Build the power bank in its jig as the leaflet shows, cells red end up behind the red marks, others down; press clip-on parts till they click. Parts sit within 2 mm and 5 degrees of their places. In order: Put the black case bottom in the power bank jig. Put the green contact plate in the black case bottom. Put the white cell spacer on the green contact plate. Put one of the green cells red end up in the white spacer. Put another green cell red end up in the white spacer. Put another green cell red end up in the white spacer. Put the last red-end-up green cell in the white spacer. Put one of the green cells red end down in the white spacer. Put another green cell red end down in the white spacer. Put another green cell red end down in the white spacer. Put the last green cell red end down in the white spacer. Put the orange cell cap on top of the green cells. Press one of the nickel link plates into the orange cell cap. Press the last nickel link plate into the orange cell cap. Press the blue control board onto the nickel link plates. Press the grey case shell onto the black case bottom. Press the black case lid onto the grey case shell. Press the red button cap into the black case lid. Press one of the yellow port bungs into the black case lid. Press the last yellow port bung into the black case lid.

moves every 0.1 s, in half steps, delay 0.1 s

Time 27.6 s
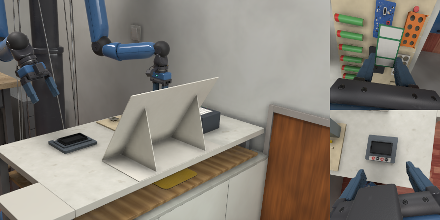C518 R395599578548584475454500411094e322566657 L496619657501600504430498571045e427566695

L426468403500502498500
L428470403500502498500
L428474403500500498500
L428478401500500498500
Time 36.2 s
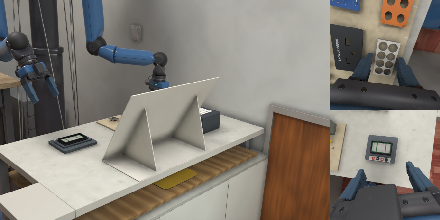C518 R395599578548584475454500411094e322566657 L498637683500600500430500571055e421567700

hold
L500500500500500500460
L500500500500500500460
L498500500500500500460
hold
L500498500500500500460
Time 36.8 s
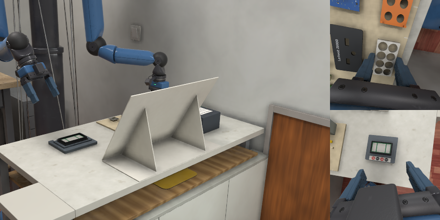C518 R395599578548584475454500411094e322566657 L498637683500600500430500571045e421567700

L500498500500500500490
L500500500500500500490
L500500502500500500490
hold
L500500500
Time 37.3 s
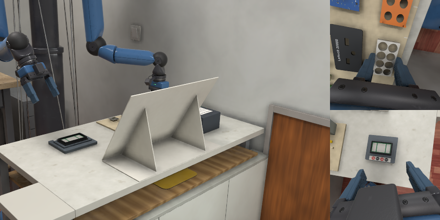C518 R395599578548584475454500411094e322566657 L498637683500600500430500571045e421567700

hold
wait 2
L498480496
L493462485
L474462450
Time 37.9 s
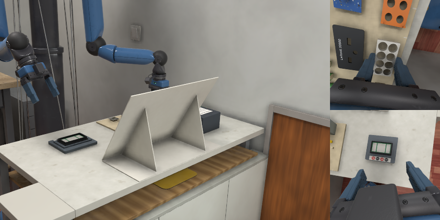C518 R395599578548584475454500411094e322566657 L498632681501600500430500571045e420567700

L455470414
L439480398
L431490393
L425494395
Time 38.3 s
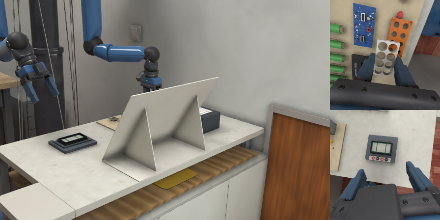C518 R395599578548584475454500411094e322566657 L485628660501600501430500571045e417567701

L423494397
L423496399
L423498399
L425500397
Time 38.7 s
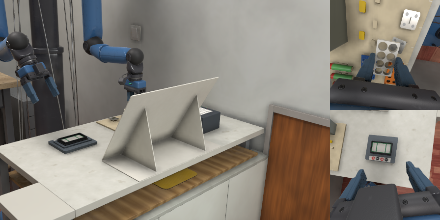C518 R395599578548584475454500411094e322566657 L468627638501600501430500571045e418567700

L427502393
L429502391
L429504391
L431504390
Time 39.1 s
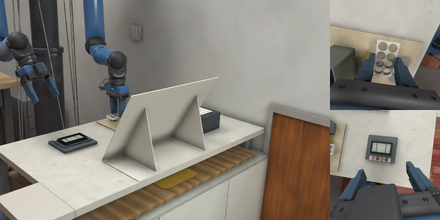C518 R395599578548584475454500411094e322566657 L452628614501600500430500571045e422566688

L431502390
L430500389
L427496393
L425494397
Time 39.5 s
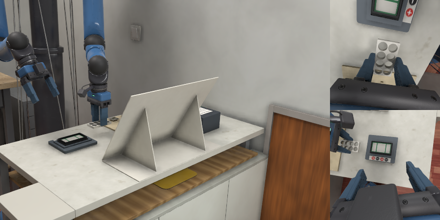C518 R395599578548584475454500411094e322566657 L434628587500600500430500571045e423560668

L424492403
L431496418
L441502437
L461512462
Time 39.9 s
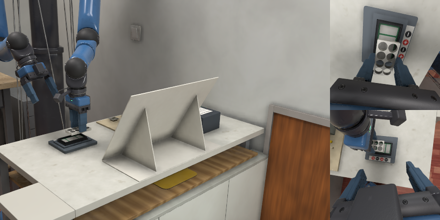C518 R395599578548584475454500411094e322566657 L421628572500600500430500571045e419551650

L483516484
L496514496
L500506498
hold
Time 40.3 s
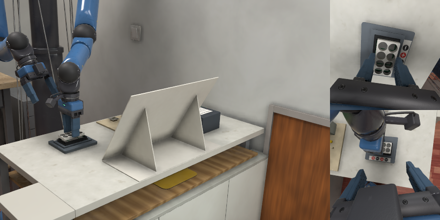C518 R395599578548584475454500411094e322566657 L419630570500600500430500571045e418548646

L500500500
hold
hold
L506500503497502492500
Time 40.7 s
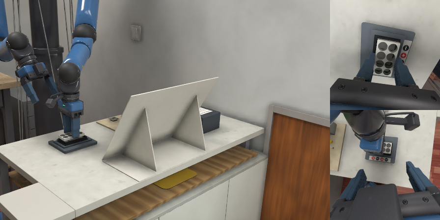C518 R395599578548584475454500411094e322566657 L419631570500600500430500571045e418548646

L510500503495502484500
L506502501497500488500
L500504500
L496504500
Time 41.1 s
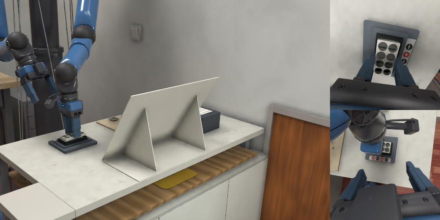C518 R395599578548584475454500411094e322566657 L420631570508600498431507572045e417550648

L494502499
L496502500503500508500
L500504500505500514500
L502506500503500510500
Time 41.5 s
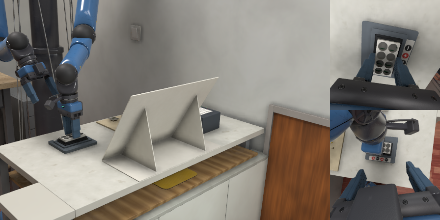C518 R395599578548584475454500411094e322566657 L420632570503600500430502572045e418548646

L502506500
L502504500
L500502500
L500502500
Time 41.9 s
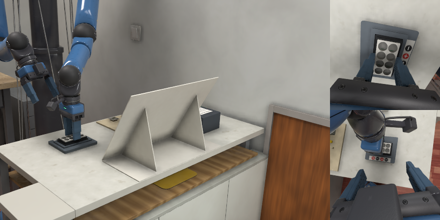C518 R395599578548584475454500411094e322566657 L420633570501600500430501571045e418548645

hold
hold
L500502500500500500515
L500502500500500500509
hold
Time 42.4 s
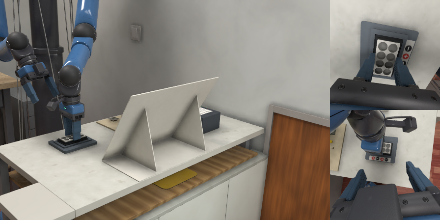C518 R395599578548584475454500411094e322566657 L420633570500600500430500572045e418548645

hold
L500502502
hold
L500498502
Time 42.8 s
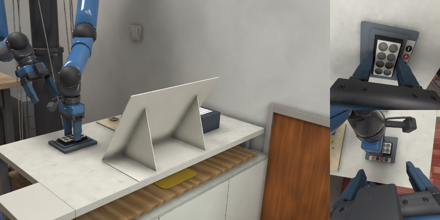C518 R395599578548584475454500411094e322566657 L420634570501600500430501572054e418548645

L500492502
L500488500
hold
hold
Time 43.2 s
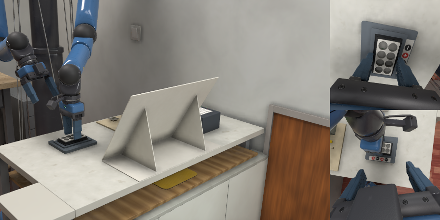C518 R395599578548584475454500411094e322566657 L420632570501600500430501572054e418548646

hold
L512482503502496500480
L529466509504488500500
L562458524506476503500
L591454536508464503500
